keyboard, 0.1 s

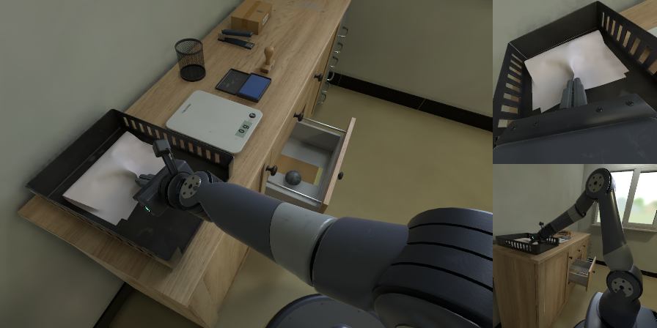R -212 509 317, -71 53 46, 54 1 84, 1. Camera 998, 2 81 59, 100 -3 0

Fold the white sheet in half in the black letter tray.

> a2 f2 w1 l1 x1
